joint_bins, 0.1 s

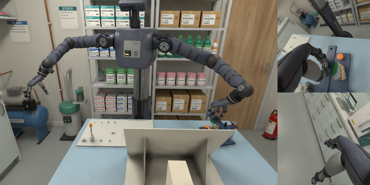R joints -4 86 -17 101 -131 43 -123, 475 -540 186, 0 0 -100, 91 -42 0, 96, tips 15 -12 123, 21 106 124, 4 106 125, -13 107 122, -28 104 102. L joints -19 71 11 68 102 -102 -137, 265 592 136, 0 0 -100, 36 93 0, 17, tips 16 -31 124, 23 -63 125, 7 -64 126, -10 -43 56, -22 -42 51. Torso joints 920. Base. Camera 1217 436 615, -88 -30 -37, -33 94 1

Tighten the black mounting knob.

128 128 128 128 128 128 128 255 128 128 128 128 128 128 128 128 128 128 128 128 128 128 128 128 128 128 128 128 128 128 5 128 128 128 128 128 128 128 128 128 128 128 128 128 128 128 128 128 128 128
